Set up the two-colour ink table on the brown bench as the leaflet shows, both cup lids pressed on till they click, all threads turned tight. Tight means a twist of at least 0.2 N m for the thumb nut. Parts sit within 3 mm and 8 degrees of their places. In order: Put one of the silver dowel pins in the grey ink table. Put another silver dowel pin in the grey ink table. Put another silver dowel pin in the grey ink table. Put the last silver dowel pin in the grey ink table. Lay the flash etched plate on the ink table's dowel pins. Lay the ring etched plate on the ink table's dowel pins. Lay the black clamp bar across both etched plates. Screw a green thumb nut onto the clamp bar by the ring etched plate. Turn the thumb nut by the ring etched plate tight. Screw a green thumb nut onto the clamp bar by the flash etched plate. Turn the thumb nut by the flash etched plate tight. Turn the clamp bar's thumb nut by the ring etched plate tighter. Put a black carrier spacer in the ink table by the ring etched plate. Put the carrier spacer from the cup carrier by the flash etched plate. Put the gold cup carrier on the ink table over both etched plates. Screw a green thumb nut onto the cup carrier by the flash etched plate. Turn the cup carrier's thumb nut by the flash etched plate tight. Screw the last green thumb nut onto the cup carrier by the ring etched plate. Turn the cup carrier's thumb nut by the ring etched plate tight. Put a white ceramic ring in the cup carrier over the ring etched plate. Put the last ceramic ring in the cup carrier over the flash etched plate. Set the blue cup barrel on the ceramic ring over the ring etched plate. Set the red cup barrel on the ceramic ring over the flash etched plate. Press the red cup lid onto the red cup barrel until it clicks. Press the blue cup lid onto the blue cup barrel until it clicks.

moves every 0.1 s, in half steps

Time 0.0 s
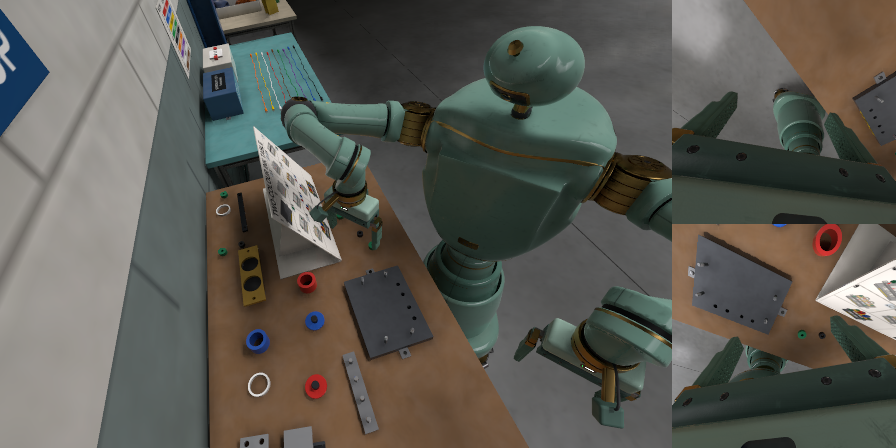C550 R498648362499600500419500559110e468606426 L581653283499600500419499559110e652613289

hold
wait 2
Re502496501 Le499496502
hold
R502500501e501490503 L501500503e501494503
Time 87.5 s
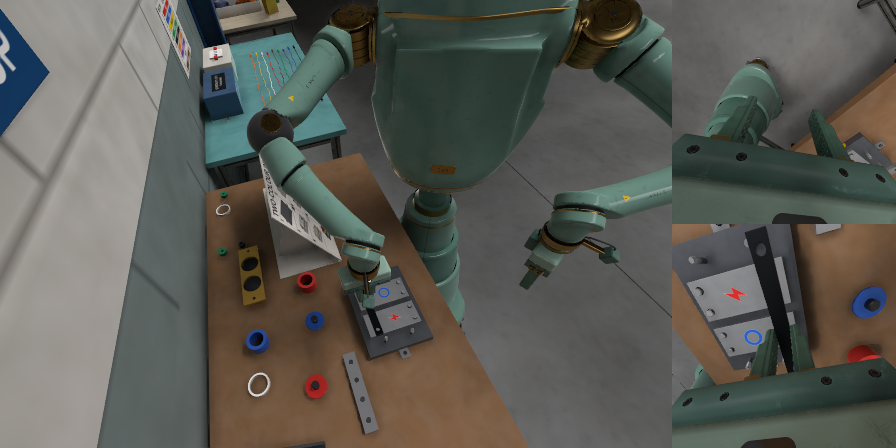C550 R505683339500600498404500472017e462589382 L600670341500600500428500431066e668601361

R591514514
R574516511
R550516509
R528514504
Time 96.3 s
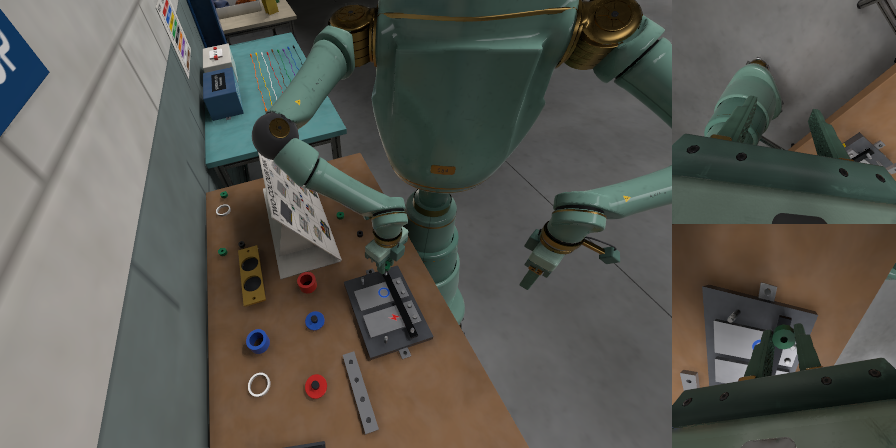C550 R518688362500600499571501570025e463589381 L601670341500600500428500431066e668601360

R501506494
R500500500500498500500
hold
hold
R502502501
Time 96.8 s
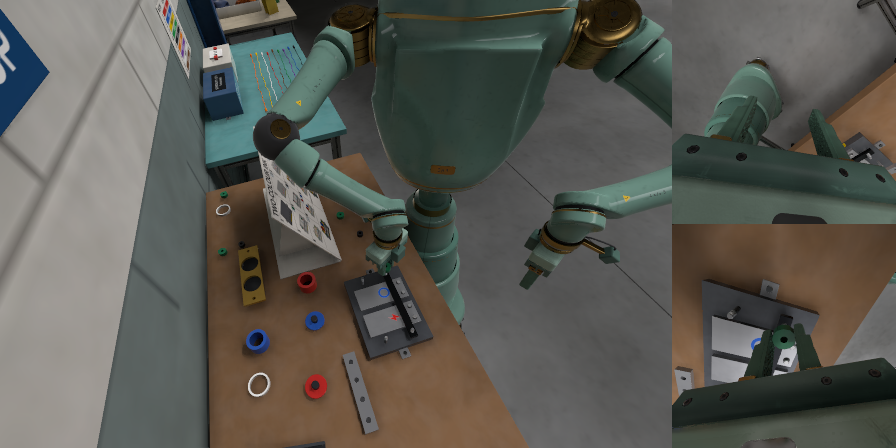C550 R518688361500600499569501572025e463590381 L600670341500600500428500431066e668601361

R502504501
R502506501
R500506500
R500506500498498499500
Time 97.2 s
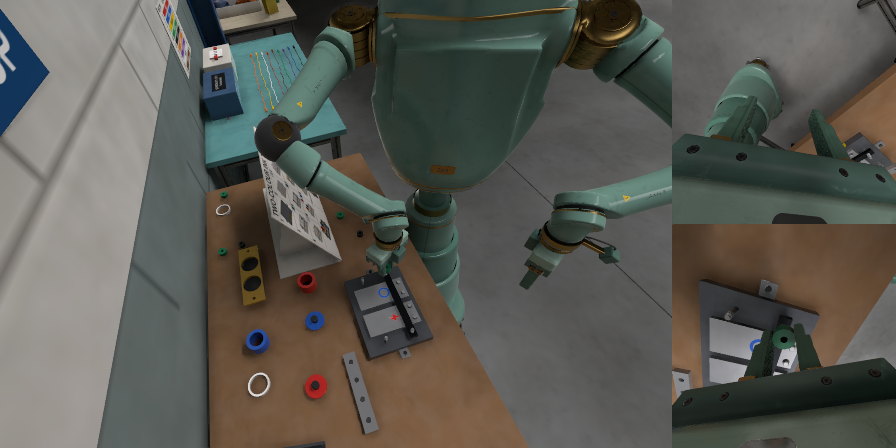C550 R518689361500600499569501572025e464591381 L600670341500600500428500431066e668601361

R500506500
R499506502500500500500
R499506502
R500506500
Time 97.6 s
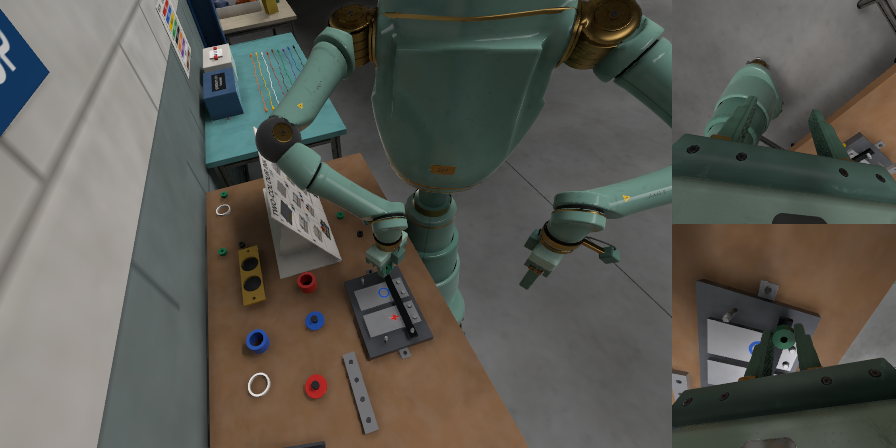C550 R518691361500600499569501572025e464592381 L600670341500600500428500431066e668601361

R500508500
hold
R500500500
hold
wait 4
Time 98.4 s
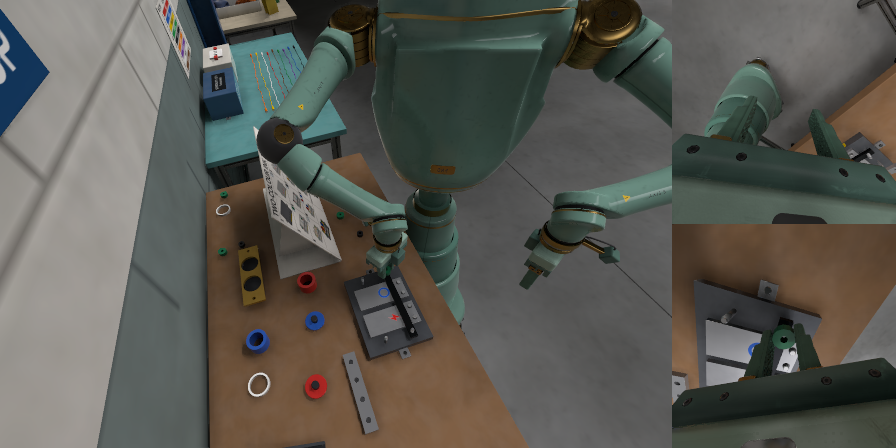C550 R518692361500600499569501572025e464592381 L600670341500600500428500431066e668601361

R502500501500548500500
R502500501500594500500
R502500501498610499500
R502500501498610499500
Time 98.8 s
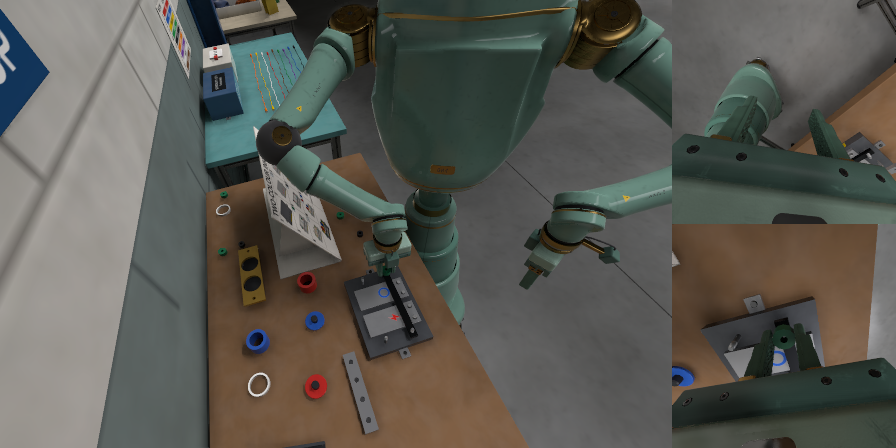C550 R518692361500600498599500514025e464594382 L600670341500600500428500431066e668601360

R500500500500612500500
R500500500500610500500
R500500500498610499500
R500500500498610499500
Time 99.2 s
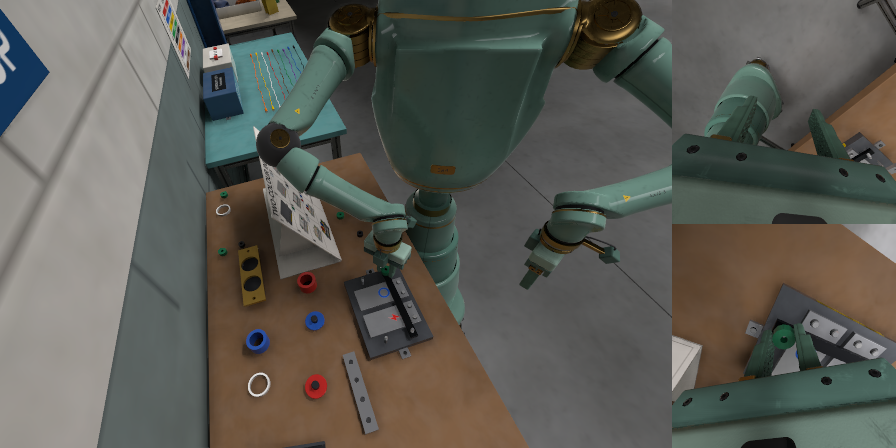C550 R518692361500600498582499443025e462597384 L601670341500600500428500431066e668601361

R500500500498610499500
R500500500499612497500
R500500500499612497500
R500500500498612499500
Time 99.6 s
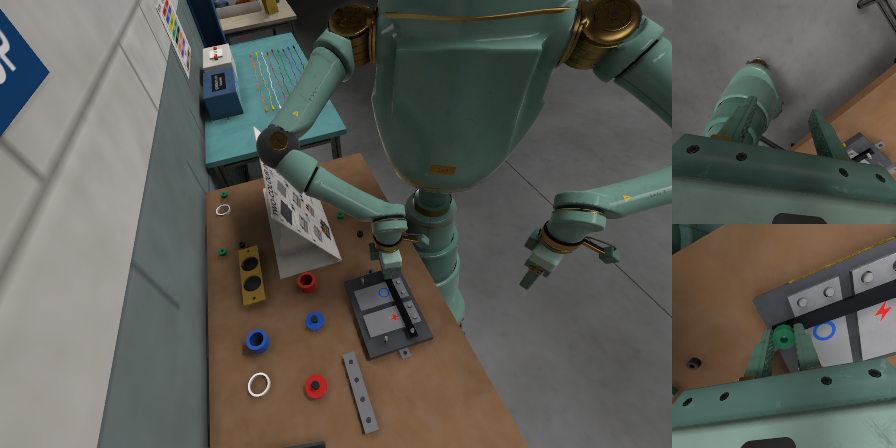C550 R518692361500600499502499400025e461600387 L601670341500600500428500431066e668601361

R500500500498612499500e497506505
R500500500498612499500
R500500500498610499500
R502500501498610499500
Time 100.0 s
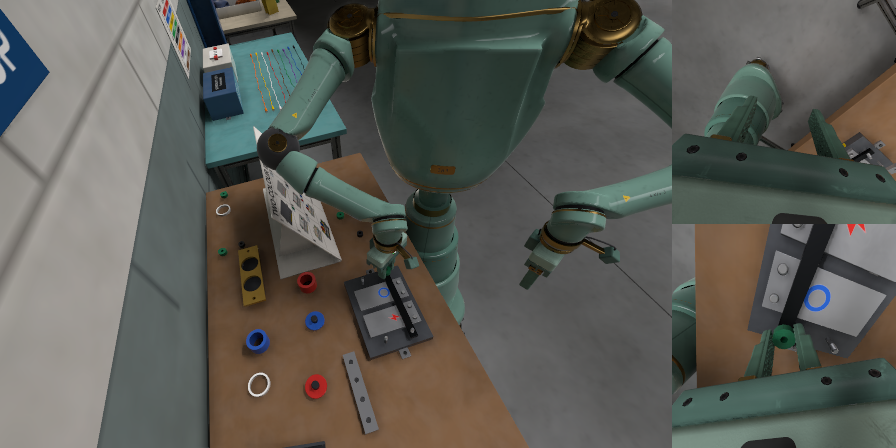C550 R518692361500600498426499433025e461602388 L600670341500600500428500431066e668601360

R502500501498610499500
R501500503498612499500
R501500503498612499500
R501500503500612500500
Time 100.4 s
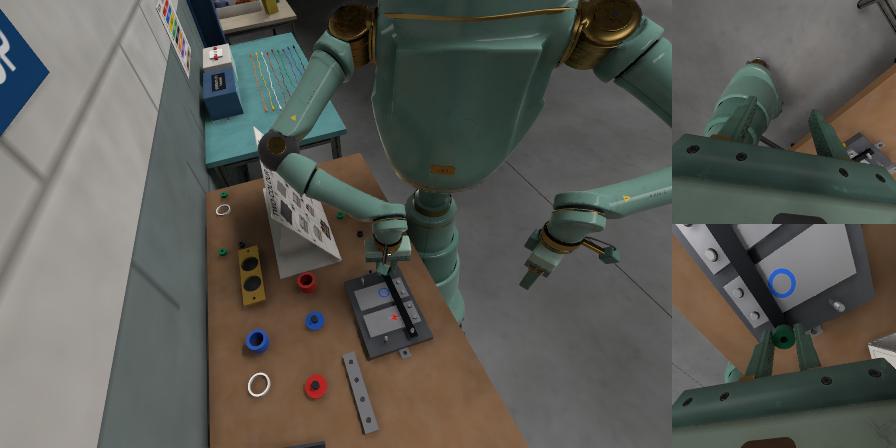C550 R518692361499600498401500511025e460605390 L600670341500600500428500431066e668601360

R502500501501612498500e500506504
R502500501499610497500
R502500501498610499500
R502500501499604497500
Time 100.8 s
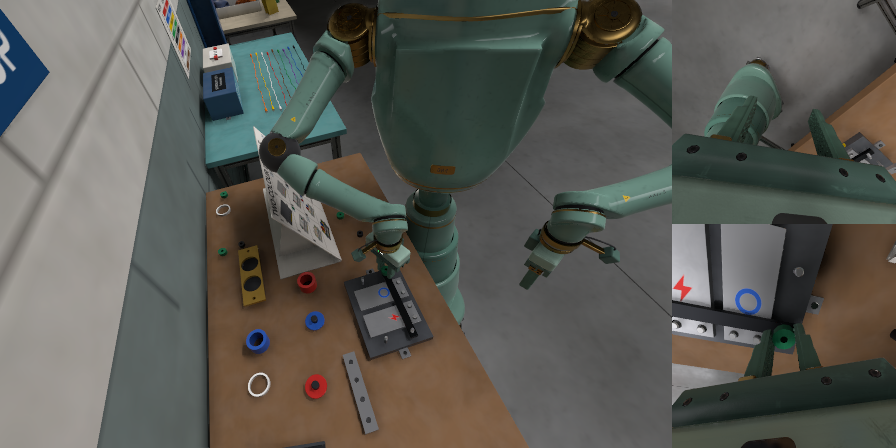C550 R518692361499600499442501581025e460607392 L600670341500600500428500431066e668601361

R502500501499564497500
R502500501500522500500
hold
hold
R502500501500500500511
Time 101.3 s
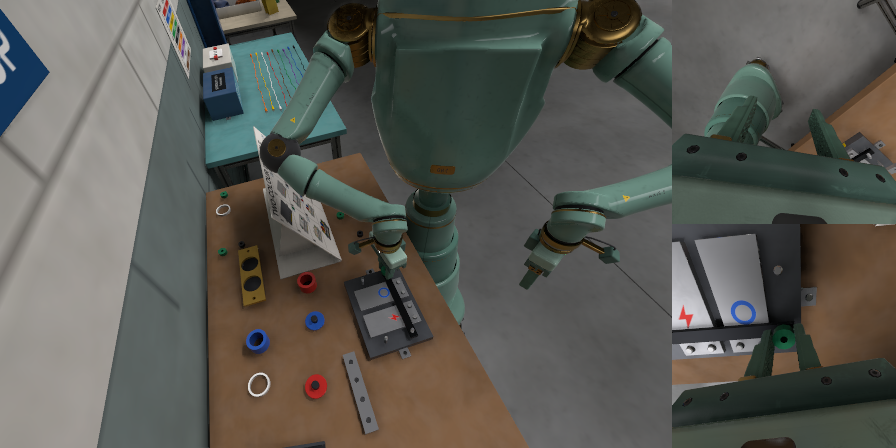C550 R518692361499600499458501591025e460608393 L600670341500600500428500431066e668601361

hold
hold
hold
R499498502500492500500
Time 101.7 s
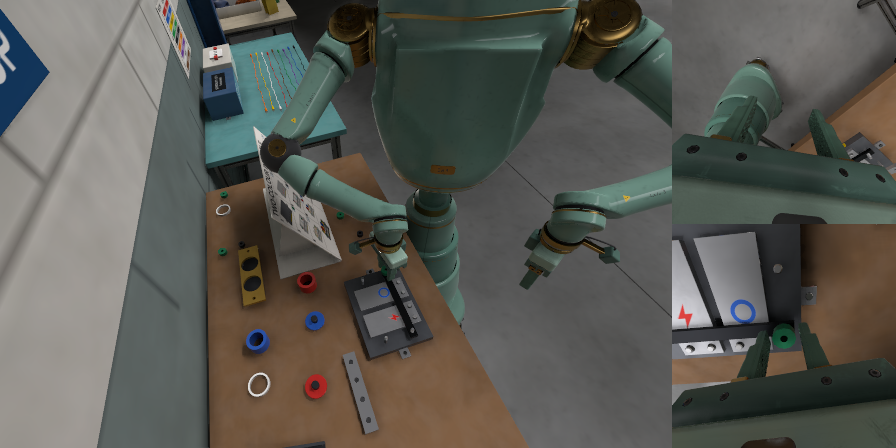C550 R518692361499600499458501591036e460608393 L601670341500600500428500431066e668601361

R499498502500452500500
R500500500500412500500
R500500500500392500500
R500498500500388500500e501484489
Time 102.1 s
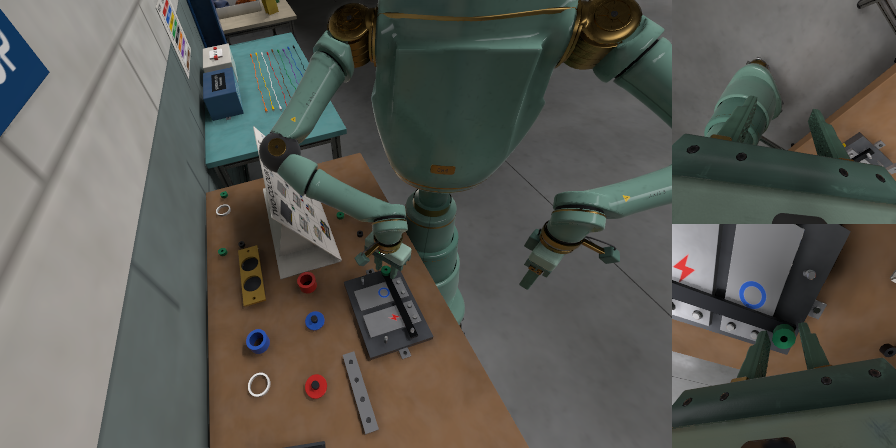C550 R518692361500600499422501563036e460606392 L600670341500600500428500431066e668601361

R500498500500390500500
R500500500500390500500
R499500502500388500500
R500498500500390500500
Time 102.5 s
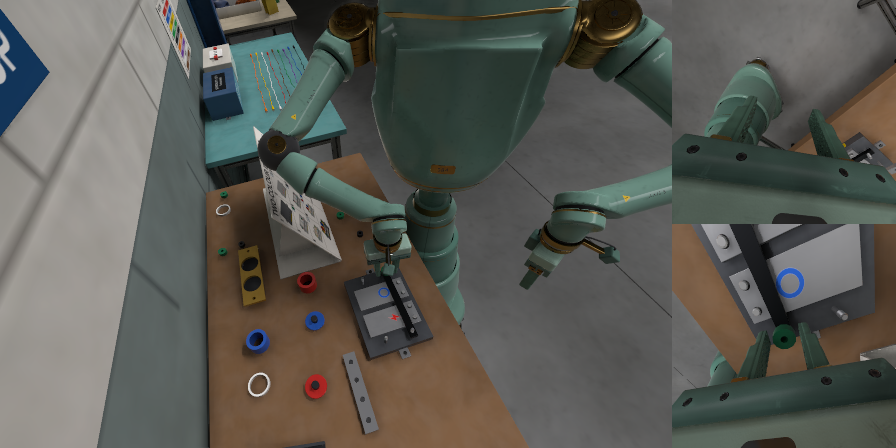C550 R518692361500600498401500484036e460604390 L601670341500600500428500431066e668601361

R500500500500388500500
R500500500500388500500e505486487
R500498500499388502500
R499498502499390502500
